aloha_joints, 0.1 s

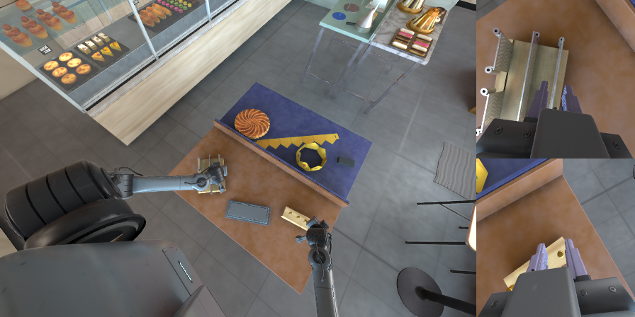R joints 16 23 -50 75 0 -50 59, 528 -175 128, 53 -5 -85, -10 -99 0, 32. L joints -14 34 -31 95 20 -64 76, 343 373 118, 28 39 -88, 81 -59 0, 26. Torso joints 712. Base. Camera 199 45 1022, 27 31 -91, 75 -66 0
[-0.247, 0.598, -0.540, 1.655, 0.355, -1.124, 1.332, 0.28, 0.278, 0.403, -0.874, 1.313, 0.005, -0.870, 1.021, 0.34, 0.712, 0.000, 0.000, 0.000]

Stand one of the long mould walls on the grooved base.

[-0.226, 0.569, -0.555, 1.579, 0.356, -1.075, 1.334, 0.28, 0.279, 0.402, -0.874, 1.312, 0.006, -0.871, 1.022, 0.34, 0.712, 0.000, 0.000, 0.000]
